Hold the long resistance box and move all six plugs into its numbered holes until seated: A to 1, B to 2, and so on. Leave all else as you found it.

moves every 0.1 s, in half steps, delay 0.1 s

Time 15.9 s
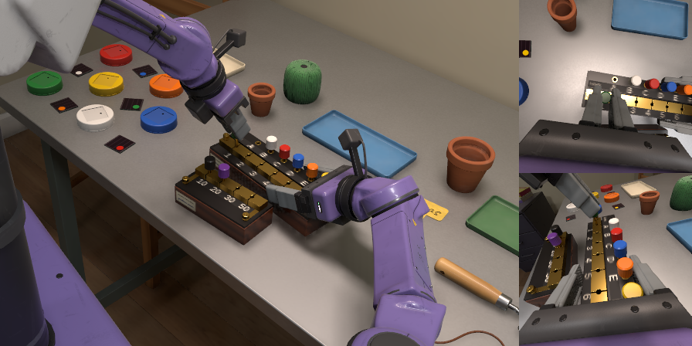C537 R518672471438539568574500567075e535638353 L498662492538586534567500426016e421567433

hold
L503520505
L503530505
L501536504
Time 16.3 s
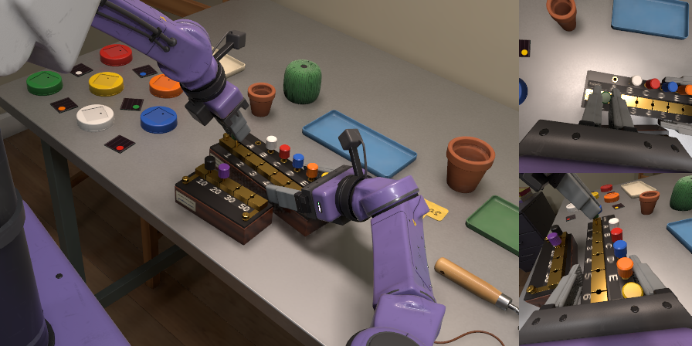C537 R518672471438539568574500567075e535638353 L498663492538586534567500426016e421568433

L501536504
L501534504
hold
hold
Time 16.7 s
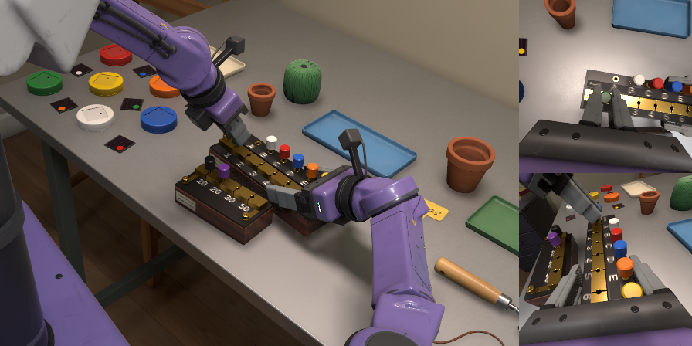C537 R518672471438540568574500567075e535638353 L498665492538585535567500426016e423568434

hold
L501512504
L501500504
L501498504
hold
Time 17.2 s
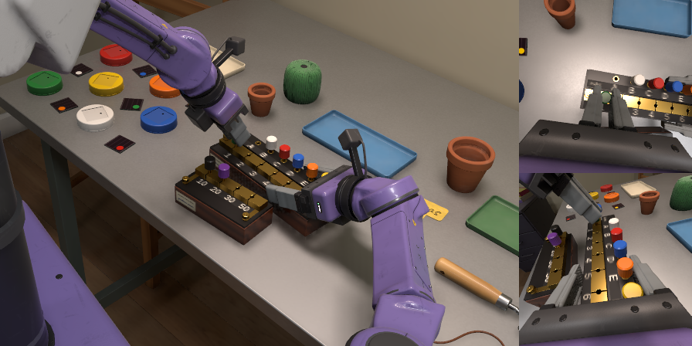C537 R518672471438540568574500567075e535638353 L498665492538586534567500426016e423568434

hold
hold
R502524502 L503500505
L503502505500500500510
L503502505500500500506
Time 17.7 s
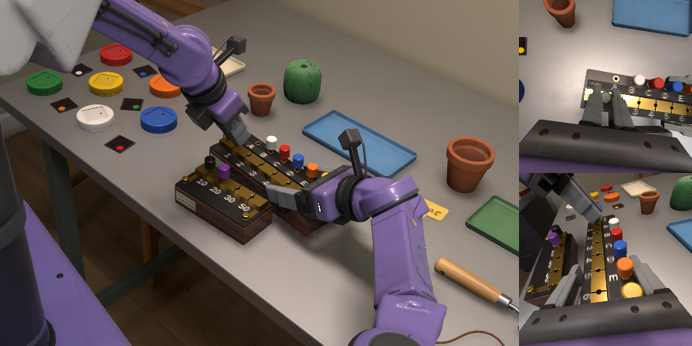C537 R518672471438540568574500567075e535638352 L498665492537587534567500426016e422568434

L501504504
hold
L501504504
L501492504
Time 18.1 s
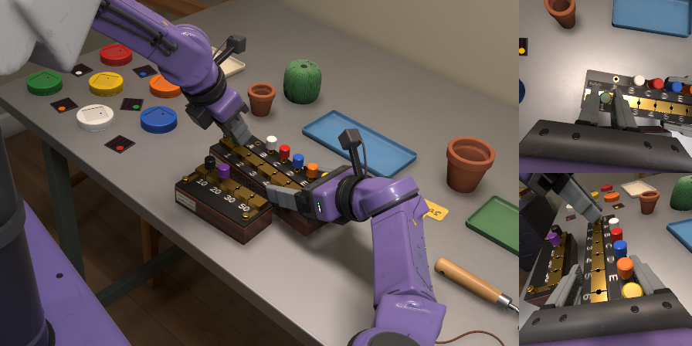C537 R518672471438540568574500567075e535638353 L498665492537586534567500426022e422568434

L503478505
L506468503
L512468502
L533474498
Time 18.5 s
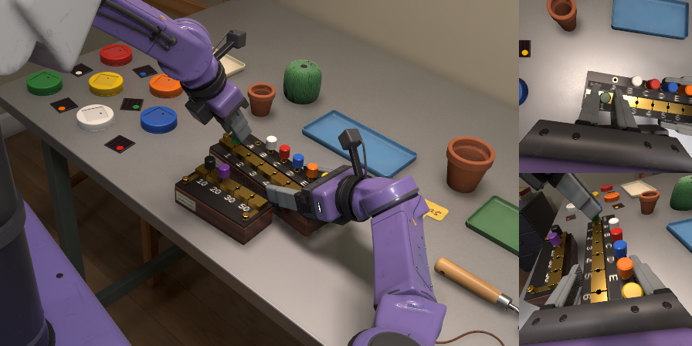C537 R518672471438540568574500567075e535638353 L498661492537586534567500426022e421568433

L556486494
L573498491e562498493
L579506490e570502494
L562518493e560504497
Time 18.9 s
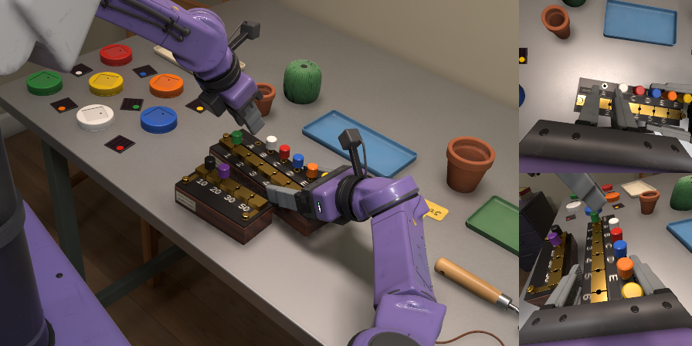C537 R518672471438540568574500567075e535638353 L504658491537586534567500426022e425567432

L540528495e542508502
L520534500e528508505
L508536503
L505532505
